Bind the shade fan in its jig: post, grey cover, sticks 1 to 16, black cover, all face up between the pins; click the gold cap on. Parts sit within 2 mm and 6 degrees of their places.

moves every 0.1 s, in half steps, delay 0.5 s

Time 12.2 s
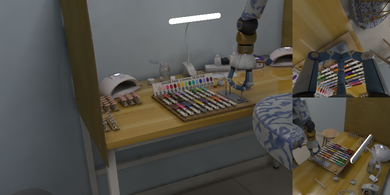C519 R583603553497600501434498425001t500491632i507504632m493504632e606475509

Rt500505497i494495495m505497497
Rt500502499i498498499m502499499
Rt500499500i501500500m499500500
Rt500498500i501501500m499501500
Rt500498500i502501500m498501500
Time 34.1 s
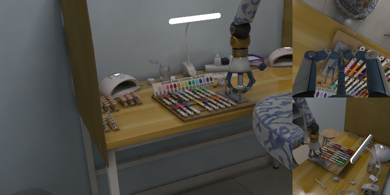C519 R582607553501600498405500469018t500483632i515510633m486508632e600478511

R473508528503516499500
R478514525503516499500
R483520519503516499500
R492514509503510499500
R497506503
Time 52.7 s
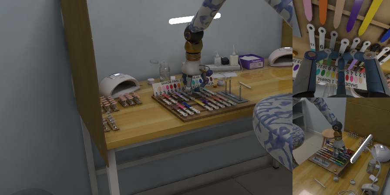C519 R538609576497599516401499488010t500484634i510507632m490506631e576494516

Ri504502500m495503500
Rt500499499m495503501
Ri503501500
hold
R500494500
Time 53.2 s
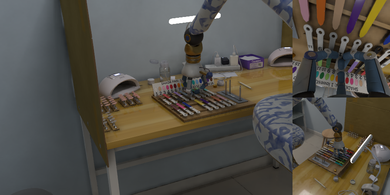C519 R538611575497599516401499487012t500483634i511507632m490506631e575494516

R500490500498498499500e498496495
R500490500491486496500
R498494499483474493500
R500498500480468491500
R501498498480470491500
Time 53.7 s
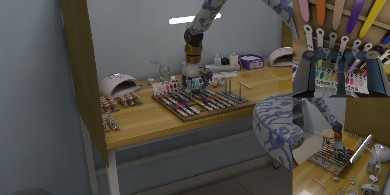C519 R538611575497599516401499487019t500482633i515509632m485509632e575494516

R501498498487480494500
hold
hold
hold
R500506500500496500500
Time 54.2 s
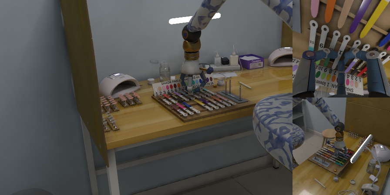C519 R538609575500600505405502470020t500482633i515509632m485509632e577498521

R499514497500490500500
R499516497
R500512500
hold
hold
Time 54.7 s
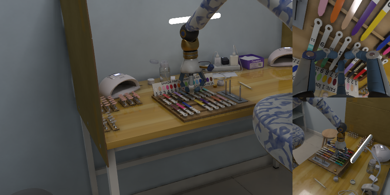C519 R538609575502600501407502464020t500482633i515509632m485509632e577499522

Rt500504500i498499500m501499501
Rt500506500i496497500m503498501
hold
Rt500500499i496497501m499500501
Rt500501499i500499500m500499500
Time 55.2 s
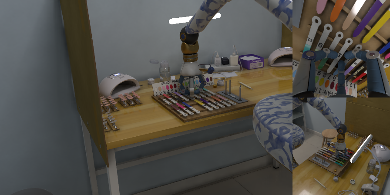C519 R538612574502600501408502460019t500482633i515509632m485509632e577500523

Rt500503498i499498498m502498498
hold
Rt500503499
Rm501498499
hold
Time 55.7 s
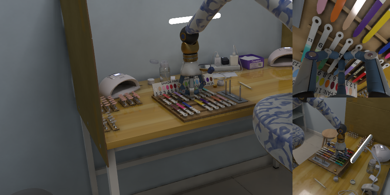C519 R538612574502600501408502460014t500484633i511508633m487508633e577500523

hold
R500494500
R503486499
R518474493
R537468485502502496500
